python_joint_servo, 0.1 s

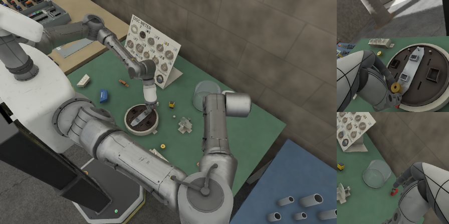R joints 32 106 -41 126 93 -36 7, 525 -439 312, 0 0 -100, 87 50 0, 54, tips 11 2 134, 16 99 135, 7 47 80, -11 43 71. L joints 67 28 -87 107 90 -48 -41, 433 -78 70, 1 2 -100, 58 82 2, 12, tips 16 -32 133, 17 -72 135, 7 -48 68, -12 -46 60. Torso joints 872. Base. Camera 28 -598 1044, 39 36 -84, 68 -73 1
right.servo_j([0.563, 1.846, -0.719, 2.204, 1.631, -0.636, 0.127])
right.gripper.move(0.054)
right.move_thumb(0.011, 0.002, 0.134)
right.move_index(0.016, 0.099, 0.135)
right.move_middle(0.007, 0.047, 0.080)
right.move_ring(-0.011, 0.043, 0.071)
left.servo_j([1.173, 0.493, -1.523, 1.876, 1.570, -0.845, -0.719])
left.gripper.move(0.012)
left.move_thumb(0.016, -0.032, 0.133)
left.move_index(0.017, -0.072, 0.135)
left.move_middle(0.007, -0.048, 0.068)
left.move_ring(-0.012, -0.046, 0.060)
torso.move(0.872)
base.move(0.000, 0.000, 0.000)

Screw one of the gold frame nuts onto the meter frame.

right.servo_j([0.563, 1.845, -0.719, 2.204, 1.628, -0.637, 0.129])
right.gripper.move(0.055)
right.move_ring(-0.011, 0.043, 0.070)
left.servo_j([1.024, 0.560, -1.509, 2.017, 1.054, -0.775, -0.068])
left.gripper.move(0.011)
left.move_thumb(0.016, -0.032, 0.134)
left.move_index(0.017, -0.071, 0.135)
left.move_ring(-0.011, -0.046, 0.060)
base.move(0.000, 0.000, 0.001)
